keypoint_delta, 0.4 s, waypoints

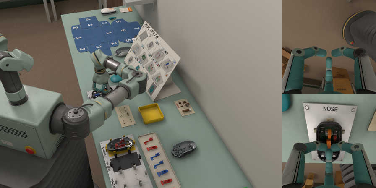R -203 1135 1179, 1 100 -1, -15 -1 -99, 2, tips 0 -13 133, 10 7 133, -2 1 127. L -696 1043 1184, 0 100 0, 93 -1 -37, 14, tips 0 15 132, 13 -8 132, -13 -7 133. Base. Camera 1175, 1 70 72, 100 -1 0

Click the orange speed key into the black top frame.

R499491500499499497500500506t500516488i480487483m509495492 L500500499503499499495499502i500500500m500500500 B500500500
